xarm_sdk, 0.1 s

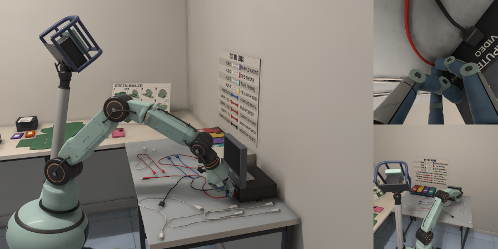R 609 -253 27, 41 1 -91, 91 1 41, 13, tips 0 28 100, 5 5 145, -6 5 145. Base. Camera 171 -1407 710, 22 93 -30, 97 -24 -2
arm.set_servo_cartesian([608.8, -253.0, 26.7, 155.6, -0.1, 90.9])
arm.set_gripper_position(78)
arm.move_thumb(0.0, 28.4, 100.2)
arm.move_index(4.8, 4.9, 144.7)
arm.move_middle(-6.5, 5.2, 144.7)
base.move(0.0, 0.0, 0.0)

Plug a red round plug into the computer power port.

arm.set_servo_cartesian([611.4, -252.8, 27.2, 155.4, -0.1, 91.0])
arm.set_gripper_position(47)
arm.move_thumb(0.0, 28.4, 101.6)
arm.move_index(3.6, 2.2, 143.5)
arm.move_middle(-3.0, 1.8, 144.1)
base.move(0.1, 0.0, 0.0)
